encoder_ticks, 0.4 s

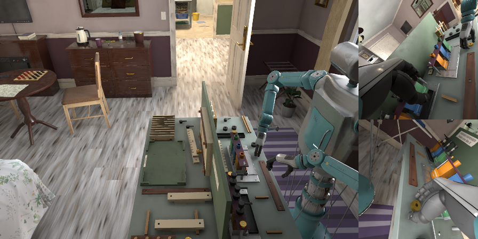R joints 62 62 -116 111 27 -14 28, 308 -215 4, 0 0 -100, 50 86 0, 43, tips 14 18 124, 21 75 125, 4 75 126. L joints 70 74 -93 141 31 -40 49, 360 171 214, 16 -14 -98, -75 63 -21, 49, tips 15 -15 124, 21 -79 125, 4 -79 125. Torso joints 419. Base. Camera 808 1016 1050, 1 -84 -54, -100 0 -2
2754,2751,733,3314,2354,1884,2366,43,14,18,124,21,75,125,4,75,126,2849,2888,993,3655,2406,1593,2603,49,15,-15,124,21,-79,125,4,-79,125,419,0,0,2048

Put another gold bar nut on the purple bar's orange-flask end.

2754,2752,733,3314,2355,1884,2366,30,15,24,124,21,68,125,4,68,125,2849,2888,993,3655,2406,1593,2603,49,15,-15,124,21,-79,125,4,-79,125,419,0,0,2048
